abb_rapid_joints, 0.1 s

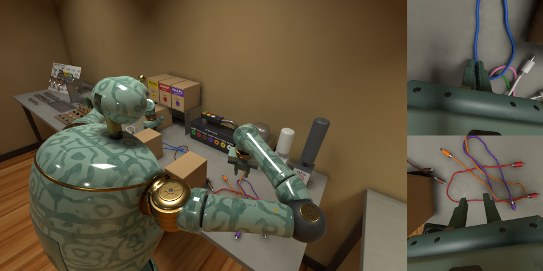R joints 108 67 -78 128 127 -111 76, 458 -269 198, 24 7 -97, 34 -94 1, 31. L joints 95 53 -92 62 130 -95 -57, 594 417 32, -2 -20 -98, -100 3 1, 5. Torso joints 221. Base. Camera -136 -499 732, 70 50 -51, 60 -80 4
T_ROB_R: MoveAbsJ [108.4,67.4,-78.5,127.8,127.2,-110.8,76.5], vmax, fine, tool0;
T_ROB_R: g_MoveTo 30.7;
T_ROB_L: MoveAbsJ [95.2,52.9,-92.1,61.6,130.1,-94.9,-56.6], vmax, fine, tool0;
T_ROB_L: g_MoveTo 4.9;
Set_torso [220.8];
Set_base [0.0,0.0,0.0];

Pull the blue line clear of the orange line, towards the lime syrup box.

T_ROB_L: MoveAbsJ [92.7,52.3,-91.2,60.4,130.2,-92.5,-58.9], vmax, fine, tool0;
T_ROB_L: g_MoveTo 0.0;
Set_base [0.0,-0.1,0.0];
